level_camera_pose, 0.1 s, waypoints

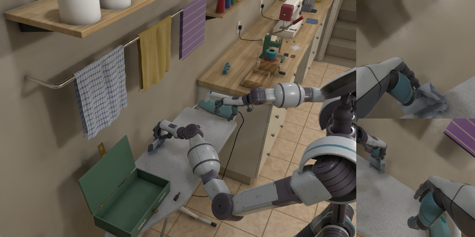R 295 1191 1685, -27 95 14, -85 -31 43, 60, tips 21 18 153, 30 98 155, 5 98 154. L -85 1223 1522, -52 81 26, 72 58 -38, 0, tips 22 -43 152, 31 -60 153, 7 -56 152. Base. Camera 2210, 1 59 81, 100 -2 0
R574798671473595514415469543060t500500500i500500500m500500500 L479806630448581526572558462000t500500500i500500500m500500500 B500500500

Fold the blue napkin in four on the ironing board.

R574798671472595514415469543060 L486815627449582526572558462000t501482494i498513494m500504498
